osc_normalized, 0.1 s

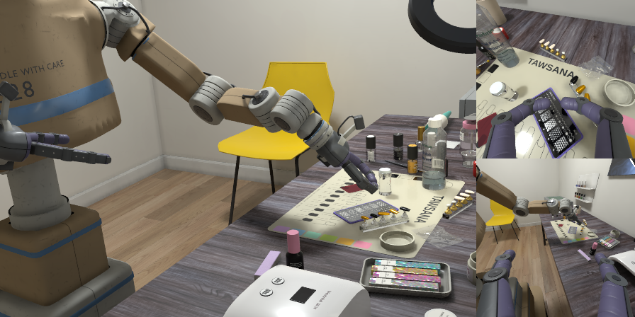R 315 -111 260, 25 91 -34, 96 -28 -4, 126, tips 0 -74 146, 0 74 147. L 628 358 63, 61 33 -72, 43 -90 -4, 14, tips 0 15 130, 0 -15 131. Camera 1012 -661 496, -55 77 -31, 83 55 -9

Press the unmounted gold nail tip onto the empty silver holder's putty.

[0.002, -0.001, -0.001, 0.000, 0.000, 0.000, -1.00, 0.000, 0.000, 0.000, 0.000, 0.000, 0.000, 0.000, 0.000, 0.000, 0.000, 0.000, 0.000, 0.78, 0.000, 0.000, 0.000, 0.000, 0.000, 0.000]
